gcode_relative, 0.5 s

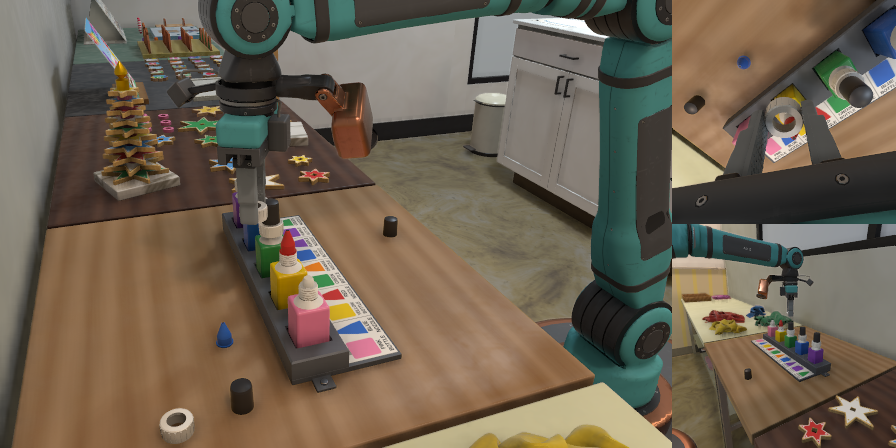R 736 180 162, 1 0 -100, -21 -98 0, 32. Base. Camera 717 821 454, -11 -89 -44, -99 12 2

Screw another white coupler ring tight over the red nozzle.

G91 G1 X-31.4 Y4.8 Z-10.8 A0.0 B-0.1 C16.2 S22.5
